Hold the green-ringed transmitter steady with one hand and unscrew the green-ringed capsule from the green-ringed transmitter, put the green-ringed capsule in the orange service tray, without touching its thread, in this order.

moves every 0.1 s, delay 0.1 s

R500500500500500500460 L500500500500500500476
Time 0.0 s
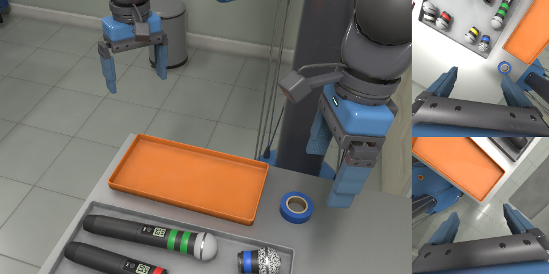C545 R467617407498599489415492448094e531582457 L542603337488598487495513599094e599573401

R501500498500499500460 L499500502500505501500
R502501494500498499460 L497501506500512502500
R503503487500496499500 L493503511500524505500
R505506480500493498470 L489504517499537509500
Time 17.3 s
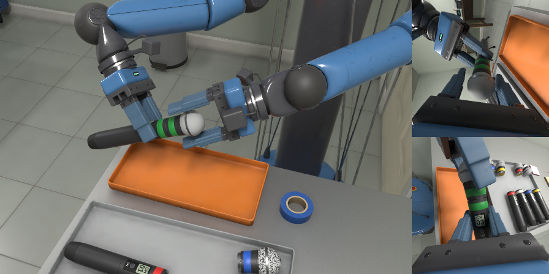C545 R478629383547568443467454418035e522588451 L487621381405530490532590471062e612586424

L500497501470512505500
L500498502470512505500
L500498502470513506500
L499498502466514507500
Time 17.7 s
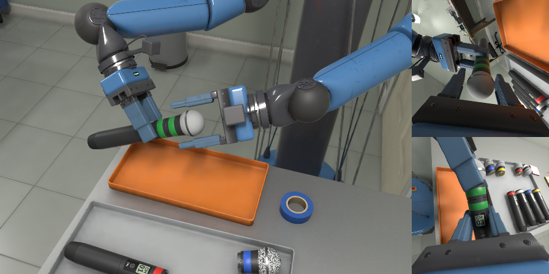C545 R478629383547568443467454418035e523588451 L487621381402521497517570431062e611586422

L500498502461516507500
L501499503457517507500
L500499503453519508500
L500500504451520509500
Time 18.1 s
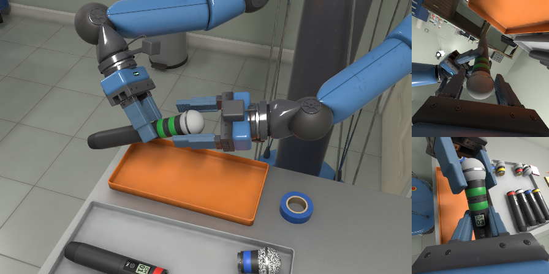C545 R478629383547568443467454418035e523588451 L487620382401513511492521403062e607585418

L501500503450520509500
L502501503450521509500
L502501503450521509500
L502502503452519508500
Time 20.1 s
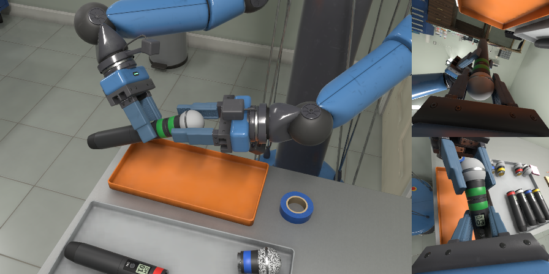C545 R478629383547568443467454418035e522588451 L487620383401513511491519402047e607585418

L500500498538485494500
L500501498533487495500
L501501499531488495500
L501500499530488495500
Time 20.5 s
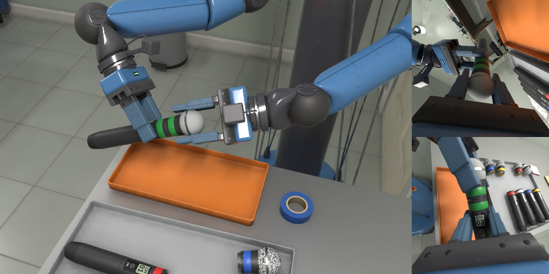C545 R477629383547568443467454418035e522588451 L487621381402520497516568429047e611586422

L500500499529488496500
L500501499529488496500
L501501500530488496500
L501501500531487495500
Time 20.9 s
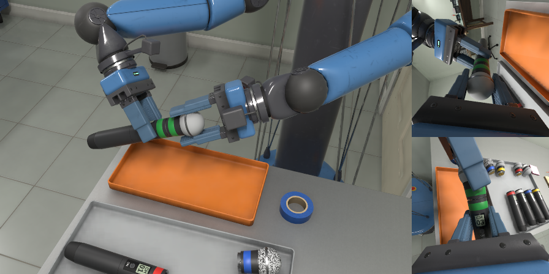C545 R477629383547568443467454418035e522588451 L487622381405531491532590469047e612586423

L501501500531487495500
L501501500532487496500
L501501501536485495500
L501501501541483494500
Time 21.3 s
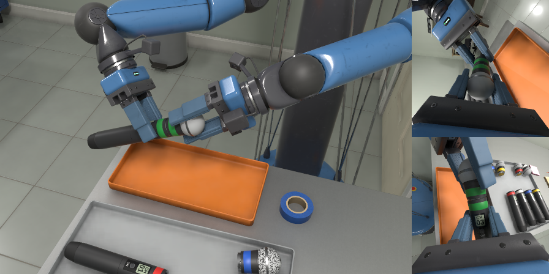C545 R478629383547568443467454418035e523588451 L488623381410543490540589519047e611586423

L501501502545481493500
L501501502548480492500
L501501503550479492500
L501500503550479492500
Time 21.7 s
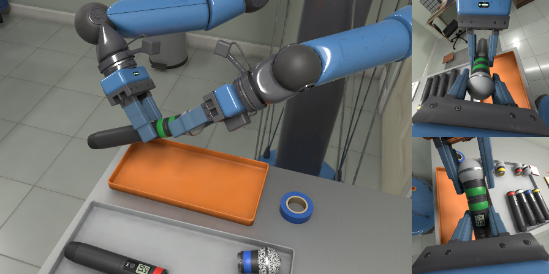C545 R478629383547568443467454418035e523588451 L488623382418557500535551579047e607585420

L502499503550479492500
L502498503550479492500
L502497503547480492500
L502496502541482493500
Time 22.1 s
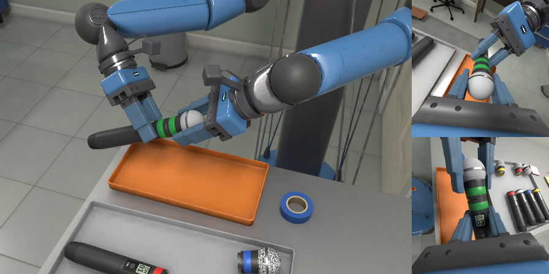C545 R478629383547568443467454418035e523588451 L489624383422560520507477597047e601583415

L502497501528488495500
L501497500513494498500
hold
hold
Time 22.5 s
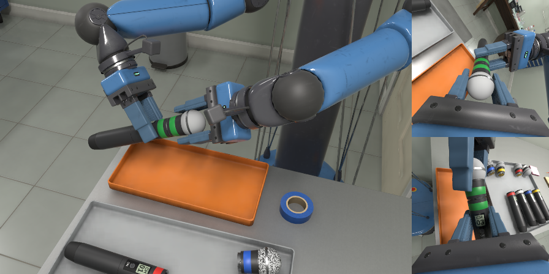C545 R478629382547567443467454418035e523588451 L489623384422555531488439578047e599581412

L500499500499500501515
L499500500
R499500501
L500500500498501501500
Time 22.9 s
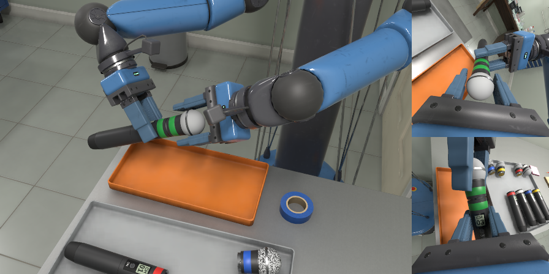C545 R478629383547568443467454418035e522588451 L489623384422555530488439578061e599581412

L500501500485506503500
L500501499469512506500
L501501498458517508500
L500500498453520508500
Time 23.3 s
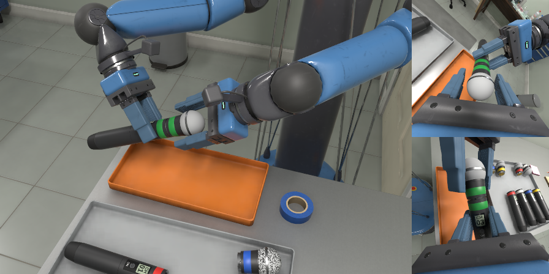C545 R478629383547568443467454418035e522588451 L489624383422558522502467594062e600582414

L500499498451520509500
L499498497450520509500
L500499497450520509500
L499498498451520509500
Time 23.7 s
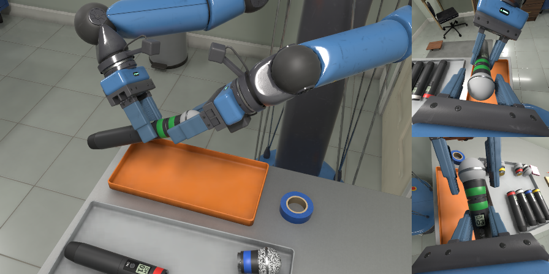C545 R478629383547568443467454418035e522588451 L488623382418558502531541586062e605584419

L499498498453519509500
L499497499456518508500
L500498499461516507500
L500498499465514506500
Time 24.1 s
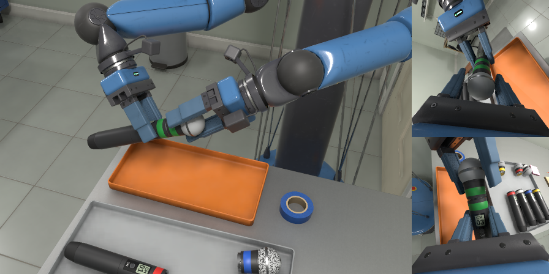C545 R478629383547568443467454418035e522588451 L488622381411544490540587528062e610586423

L500498500468513506500
L500498501470513505500
L500497500471512505500
L500498500471512505500
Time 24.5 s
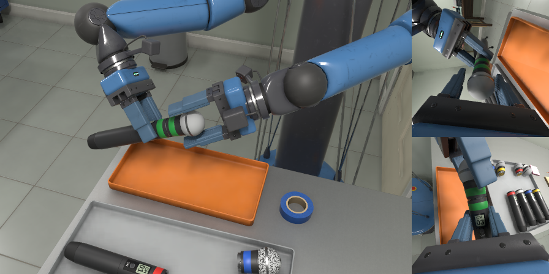C545 R478629383547568443467454418035e522588451 L488622381406532490533591477062e612586424

L499498501470512505500
L499498502470512506500
L500498502470512506500
L500498502470513505500
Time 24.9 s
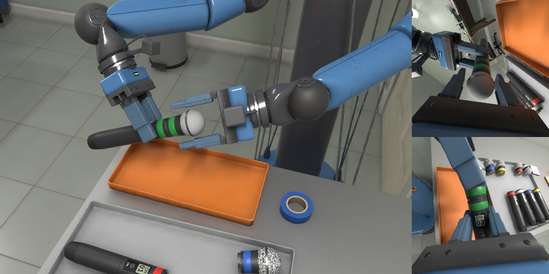C545 R478629383547568443467454418035e522588451 L487621381402521496519574435062e611586423

L500497502466514506500
L500498502461516507500
L500499503457517508500
L500498503454519508500
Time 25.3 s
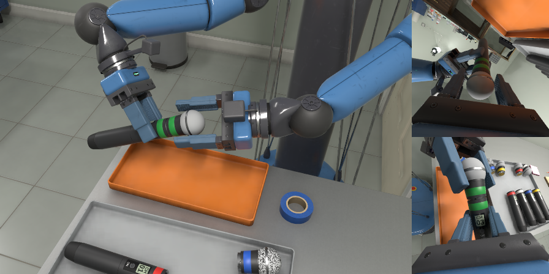C545 R478629383547568443467454418035e522588451 L487620382401513509495529404062e608585419

L501500504451520508500
L502501503450520509500
L502501503450521509500
L501501503450521509500
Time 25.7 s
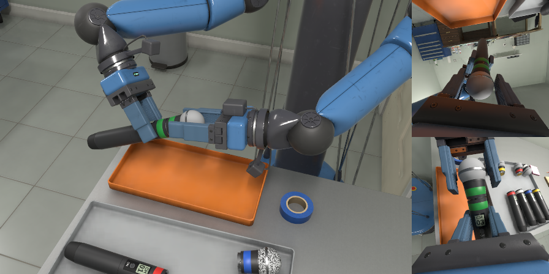C545 R478629383547568443467454418035e522588451 L488620384405515528468457416062e603583413

L501502503452520509500
L502502501457517508500
L501501500467513506460
L500501501483507503460
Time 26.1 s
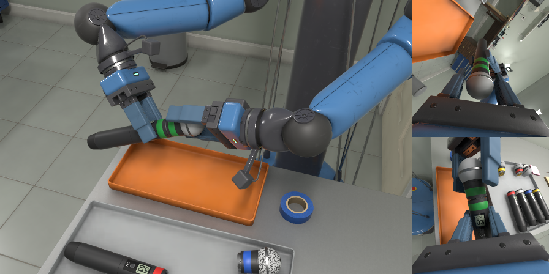C545 R478629383547568443467454418035e522588451 L488621384413528540460412474062e599580409

L500500501495502500460
L500500501
L500499500506497499500
L500498500521491497460
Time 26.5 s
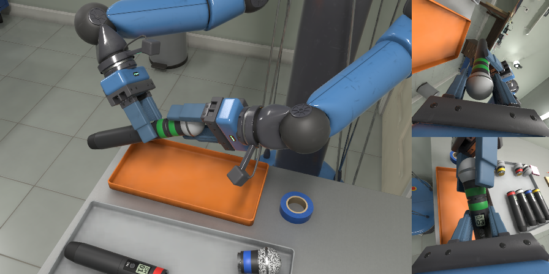C545 R477629383547568443467454418035e522588451 L488622385414531540460410482048e599580409

L499497499535486494490
L499497498544482492490
L499496498548480492490
L499497497549480492500
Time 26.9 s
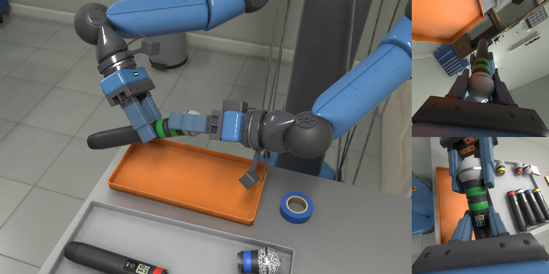C545 R477629383547568443467454418035e522588451 L488621384407518533463439430047e600581410

L499497497549480491500
L499498497550480491500
L500499497549480492500
L500500497545481492500
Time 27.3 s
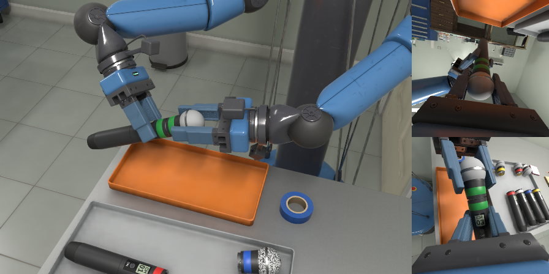C545 R477629383547568443467454418035e522588450 L487620383402512514487510401047e606584416

L500500497542483493500
L500500498537485494500
L500501498533487495500
L501501498531487495500
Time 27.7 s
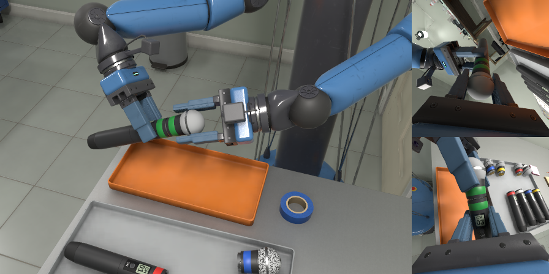C545 R477629383547568443467454418035e522588451 L487621382402519498514564425047e610586421

L501501499530488495500
L501500499529488495500
L501501500529488496500
L501501500530488496500
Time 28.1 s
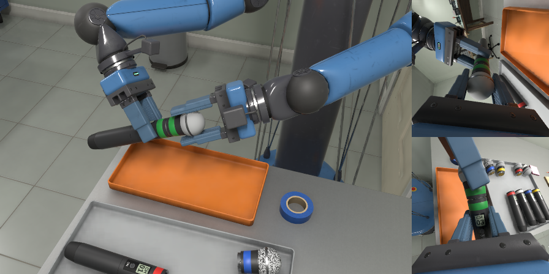C545 R478629383547567443467454418035e522588451 L488621381405529491531588464047e612586423

L501501500531488495500
L501501500531487495500
L501501500532487495500
L501501501536485495500
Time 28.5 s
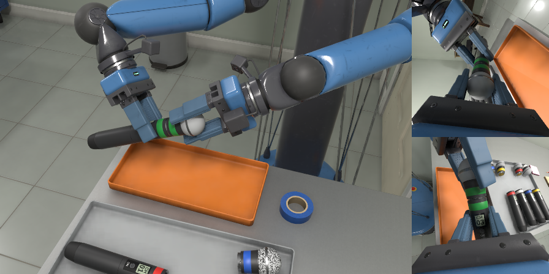C545 R478629383547568443467454418035e522588451 L488622381410543490541589519047e611586423

L501501501541483494500
L501501502545482493500
L501501502548480492500
L501500503550479492500
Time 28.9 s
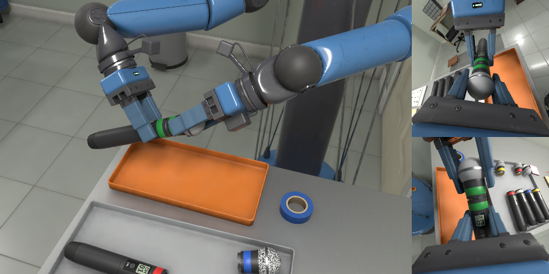C545 R478629383547568443467454418035e523588451 L489623382418557500535551579047e607585420

L501500503550479492500
L502499503550479492500
L502498503550479492500
L502497503547480492500
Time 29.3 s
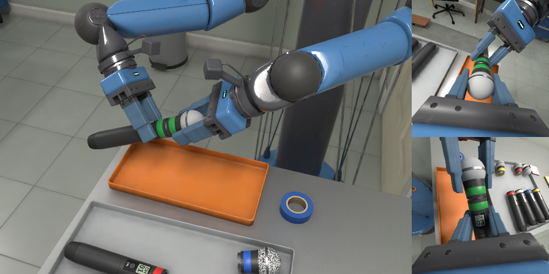C545 R478629383547568443467454418035e523588451 L489624383422560517511486598047e603583416

L502496502541482493500
L502497501528488496500
L501497500512495499500
hold
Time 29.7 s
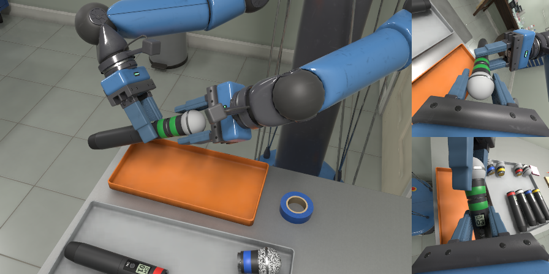C545 R478629383547568443467454418035e523588451 L489623384422555531488439578047e600581412

hold
L501498500500500501515
L500499500
L499499500
L499500500
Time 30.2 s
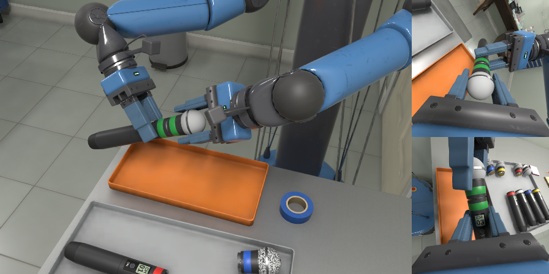C545 R478629383547568443467454418035e523588451 L489623384422555531488438578054e600581412

L500501501497501501500
L500501500484506503500
L501501499469513506500
L501500498458517508500
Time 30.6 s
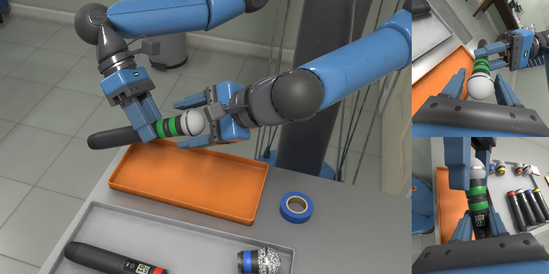C545 R478629383547568443467454418035e522588451 L489623384422556528492447584062e600582413

L500500497452519508500
L499500497451520509500
L499499497450521509500
L500498497450520509500
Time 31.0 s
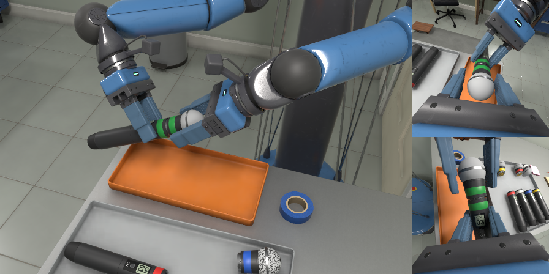C545 R478629383547568443467454418035e522588451 L489623382420560510522513597062e604584418

L499498498451520509500
L499497498453519509500
L499497499456518508500
L500498499461516507500
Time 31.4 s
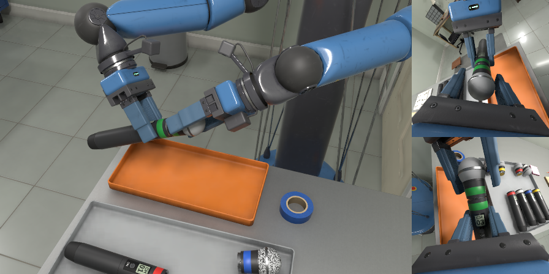C545 R478629383547568443467454418035e522588451 L488623381414550493539576552062e609586422

L500498500465514506500
L500498500468513506500
L500498500470513506500
L500497500471512505500
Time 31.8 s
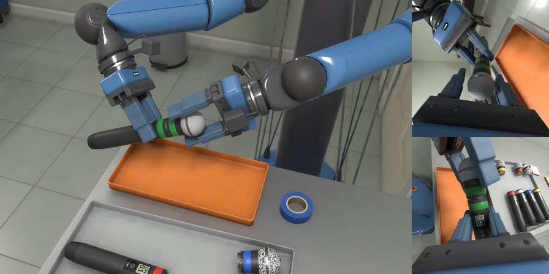C545 R478629383547568443467454418035e522588451 L488622381407535490536593489062e612586424

L500498501471512505500
L499498501470512505500
L499498501470512505500
L500498502470512506500
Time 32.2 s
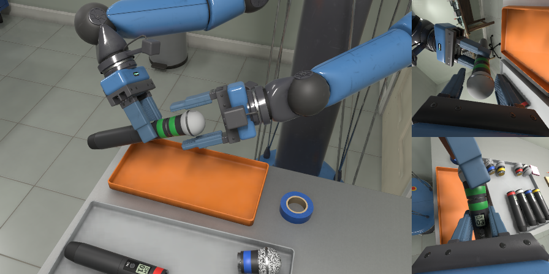C545 R478629383547568443467454418035e522588451 L488621381403525493525583450062e612586423

L500498502469513506500
L500498502466514506500
L500498502462516507500
L501499503458517507500
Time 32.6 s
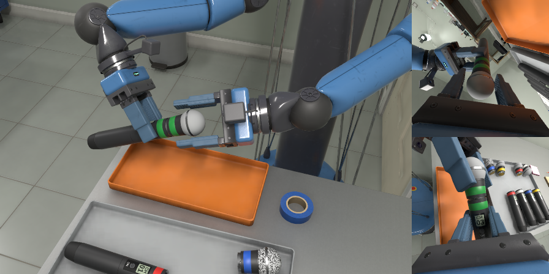C545 R478629383547568443467454418035e522588451 L487620382401516503506551414062e610586421

L500498503453519508500
L501500504450520509500
L501500503450520509500
L501501503450521509500
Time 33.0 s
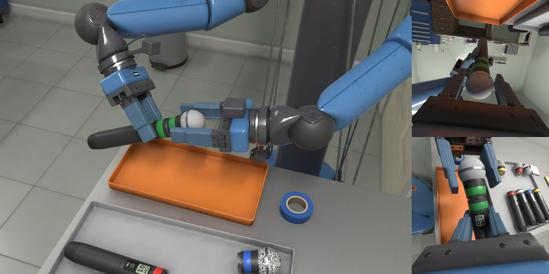C545 R478629383547568443467454418035e522588451 L488620383404513524474474407062e603583413

L502501503450521509500
L502502503452520508500
L501502502457517507500
L501502501467513506460
